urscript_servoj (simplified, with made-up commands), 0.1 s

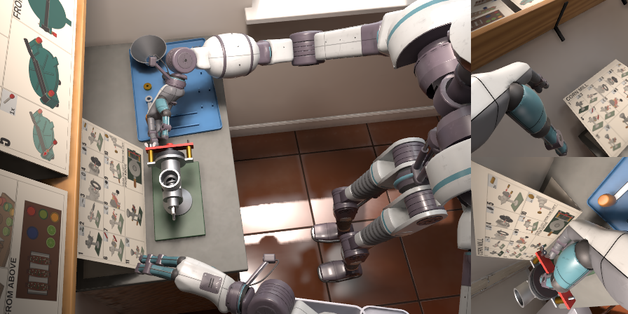R joints 37 33 -20 86 87 -68 83, 740 -149 1045, -2 100 -1, 57 0 -82, 22, tips 22 30 153, 22 90 155, 9 54 93. L joints 46 72 -40 120 32 -29 47, 695 301 1216, 60 -22 -77, -72 26 -64, 119, tips 21 14 152, 30 -130 154, 6 -130 154. Torso joints 568. Base. Camera 571 515 2225, -4 -44 -90, -100 8 0
right: servoj([0.6427, 0.5708, -0.3419, 1.5062, 1.5210, -1.1950, 1.4432])
right: rq_move(209)
right: set_thumb([0.022, 0.030, 0.153])
right: set_index([0.022, 0.090, 0.155])
right: set_middle([0.009, 0.054, 0.093])
left: servoj([0.8018, 1.2632, -0.7016, 2.0987, 0.5625, -0.5010, 0.8233])
left: rq_move(0)
left: set_thumb([0.021, 0.014, 0.152])
left: set_index([0.030, -0.130, 0.154])
left: set_middle([0.006, -0.130, 0.154])
set_torso([0.568])
set_base([0.000, 0.000, 0.0000])

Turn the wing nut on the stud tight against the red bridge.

right: servoj([0.6588, 0.5765, -0.3410, 1.5222, 1.5233, -1.2094, 1.4704])
right: rq_move(212)
right: set_index([0.022, 0.086, 0.155])
right: set_middle([0.009, 0.053, 0.092])
left: servoj([0.8012, 1.2625, -0.7025, 2.0973, 0.5624, -0.5009, 0.8228])
left: set_thumb([0.021, 0.013, 0.152])
set_base([0.000, 0.000, -0.0005])
